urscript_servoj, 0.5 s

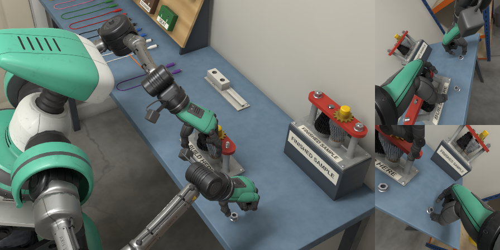R joints -12 88 63 114 93 -73 9, 555 -372 41, 4 2 -100, 96 26 5, 19, tips 15 23 124, 15 70 125, 6 44 75, -10 40 66, -22 40 59. L joints 144 -2 -82 84 81 -74 58, 519 -224 107, 7 -6 -100, -82 56 -9, 45, tips 15 -5 124, 15 -87 125, 6 -44 75, -10 -40 66, -22 -39 60. Torso joints 27. Base. Camera 206 -1052 1001, 23 70 -67, 95 -31 1
servoj([-0.2051, 1.5374, 1.1071, 1.9900, 1.6210, -1.2733, 0.1575]) # right
rq_move(206) # right
set_thumb([0.015, 0.023, 0.124]) # right
set_index([0.015, 0.070, 0.125]) # right
set_middle([0.006, 0.044, 0.075]) # right
set_ring([-0.010, 0.040, 0.066]) # right
set_little([-0.022, 0.040, 0.059]) # right
servoj([2.5138, -0.0312, -1.4351, 1.4746, 1.4088, -1.2932, 1.0144]) # left
rq_move(135) # left
set_thumb([0.015, -0.005, 0.124]) # left
set_index([0.015, -0.087, 0.125]) # left
set_middle([0.006, -0.044, 0.075]) # left
set_ring([-0.010, -0.040, 0.066]) # left
set_little([-0.022, -0.039, 0.060]) # left
set_torso([0.027])
set_base([0.000, 0.000, 0.0000])

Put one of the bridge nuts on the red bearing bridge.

servoj([-0.2099, 1.5358, 1.1020, 1.9913, 1.6183, -1.2676, 0.1569]) # right
rq_move(205) # right
set_little([-0.021, 0.039, 0.059]) # right
servoj([2.4690, -0.0882, -1.5493, 1.5258, 1.3538, -1.2501, 1.1723]) # left
rq_move(202) # left
set_thumb([0.015, -0.022, 0.124]) # left
set_index([0.015, -0.071, 0.125]) # left
set_middle([0.006, -0.043, 0.075]) # left
set_little([-0.021, -0.039, 0.060]) # left
set_torso([0.028])
set_base([0.000, 0.000, 0.0005])
